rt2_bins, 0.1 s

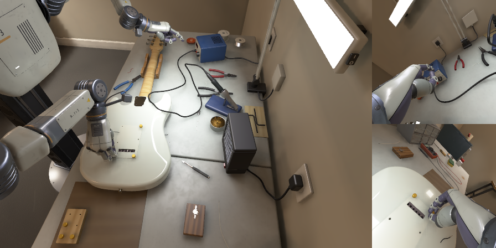R 437 -135 81, 1 1 -100, 43 -90 -1, 0, tips 16 39 124, 23 50 123, 6 58 126, -10 42 56, -22 41 51. L 430 465 137, 32 20 -93, -79 -48 -37, 0, tips 33 -78 94, 29 -110 121, 5 -40 64, -10 -37 59, -22 -37 54. Base. Camera 791 -405 716, -19 58 -79, 95 31 0

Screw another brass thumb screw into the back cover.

0 128 128 128 128 128 127 255 128 128 128 128 128 128 128 128 128 128 128 128 128 128 128 128 128 128 128 128 128 255 128 128 128 128 128 128 128 128 128 128 128 128 128 128 128 128 128 128
